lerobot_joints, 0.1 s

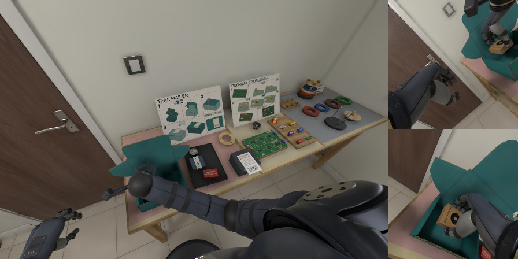R joints 17 -2 -52 103 -17 -92 50, 448 51 130, 0 0 -100, 100 -2 0, 53, tips 15 13 124, 20 81 125, 5 81 125, -12 81 121, -28 90 109. L joints 50 89 -108 135 -47 -41 115, 371 286 177, 41 -11 -91, -87 24 -42, 24, tips 15 -27 124, 21 -66 126, 4 -66 125, -12 -67 122, -28 -69 109. Torso joints 824. Base. Camera 123 -33 736, 63 -27 -72, -40 -92 0
{"right_j1.pos": 17.0, "right_j2.pos": -1.9, "right_j3.pos": -51.6, "right_j4.pos": 102.9, "right_j5.pos": -17.4, "right_j6.pos": -92.4, "right_j7.pos": 50.0, "right_grip.pos": 55, "right_thumb_x.pos": 15.1, "right_thumb_y.pos": 13.1, "right_thumb_z.pos": 124.3, "right_index_x.pos": 20.5, "right_index_y.pos": 81.0, "right_index_z.pos": 125.1, "right_middle_x.pos": 4.6, "right_middle_y.pos": 81.3, "right_middle_z.pos": 125.2, "right_ring_x.pos": -11.9, "right_ring_y.pos": 81.4, "right_ring_z.pos": 121.3, "right_little_x.pos": -27.5, "right_little_y.pos": 90.1, "right_little_z.pos": 108.9, "left_j1.pos": 50.3, "left_j2.pos": 89.4, "left_j3.pos": -108.5, "left_j4.pos": 135.2, "left_j5.pos": -47.0, "left_j6.pos": -41.0, "left_j7.pos": 114.5, "left_grip.pos": 25, "left_thumb_x.pos": 15.2, "left_thumb_y.pos": -27.3, "left_thumb_z.pos": 124.4, "left_index_x.pos": 20.9, "left_index_y.pos": -66.0, "left_index_z.pos": 125.7, "left_middle_x.pos": 4.1, "left_middle_y.pos": -66.4, "left_middle_z.pos": 125.4, "left_ring_x.pos": -12.4, "left_ring_y.pos": -67.0, "left_ring_z.pos": 121.7, "left_little_x.pos": -27.7, "left_little_y.pos": -68.7, "left_little_z.pos": 109.2, "t1.pos": 824.4, "forward.pos": 0.0, "left.pos": 0.0, "turn_left.pos": 0.0}

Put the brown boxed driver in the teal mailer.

{"right_j1.pos": 17.1, "right_j2.pos": 0.7, "right_j3.pos": -54.3, "right_j4.pos": 99.3, "right_j5.pos": -16.3, "right_j6.pos": -87.7, "right_j7.pos": 54.6, "right_grip.pos": 40, "right_thumb_x.pos": 14.8, "right_thumb_y.pos": 31.2, "right_thumb_z.pos": 121.5, "right_index_x.pos": 20.0, "right_index_y.pos": 71.9, "right_index_z.pos": 124.2, "right_middle_x.pos": 4.1, "right_middle_y.pos": 74.7, "right_middle_z.pos": 124.2, "right_ring_x.pos": -12.4, "right_ring_y.pos": 79.0, "right_ring_z.pos": 121.8, "right_little_x.pos": -27.5, "right_little_y.pos": 90.3, "right_little_z.pos": 109.0, "left_j1.pos": 50.3, "left_j2.pos": 89.4, "left_j3.pos": -108.5, "left_j4.pos": 135.3, "left_j5.pos": -46.8, "left_j6.pos": -41.2, "left_j7.pos": 114.3, "left_grip.pos": 25, "left_thumb_x.pos": 15.2, "left_thumb_y.pos": -27.3, "left_thumb_z.pos": 124.5, "left_index_x.pos": 20.9, "left_index_y.pos": -66.0, "left_index_z.pos": 125.7, "left_middle_x.pos": 4.1, "left_middle_y.pos": -66.8, "left_middle_z.pos": 125.4, "left_ring_x.pos": -12.4, "left_ring_y.pos": -67.0, "left_ring_z.pos": 121.7, "left_little_x.pos": -27.6, "left_little_y.pos": -68.6, "left_little_z.pos": 109.2, "t1.pos": 824.3, "forward.pos": 0.1, "left.pos": 0.0, "turn_left.pos": 0.0}
